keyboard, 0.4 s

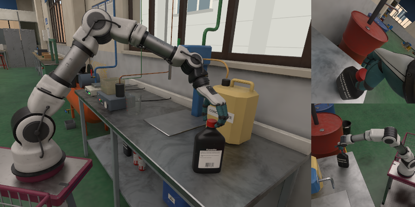R 229 282 675, -1 100 0, 66 0 -75, 50, tips 15 14 124, 21 80 125, 4 79 125, -13 80 122. Camera 508, 1 31 95, 100 -3 0

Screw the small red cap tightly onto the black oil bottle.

> a3 w2 q37 x1
